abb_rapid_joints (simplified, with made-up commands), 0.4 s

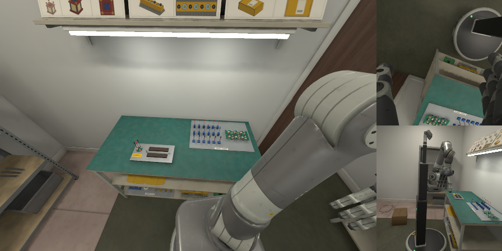R joints 42 17 -57 104 -10 79 137, 45 -480 381, -4 1 -100, -14 99 1, 152, tips 0 -92 176, 30 90 178, 0 90 178, -30 90 178. Torso joints 826. Base. Head -7 46. Camera 20 147 896, 69 -9 -72, -12 -99 0
MoveAbsJ [41.5,16.8,-57.4,104.4,-9.6,79.1,136.8], v10, fine, tool0;
g_MoveTo 152.3;
Set_thumb [0.0,-92.3,176.0];
Set_index [30.3,90.1,178.2];
Set_middle [0.0,90.1,178.2];
Set_ring [-30.3,90.1,178.2];
Set_torso [825.5];
Set_base [0.0,0.0,0.0];
Set_head [-7.1,45.8];

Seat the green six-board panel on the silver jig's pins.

MoveAbsJ [41.7,20.4,-51.3,101.1,-12.7,78.8,125.9], v150, fine, tool0;
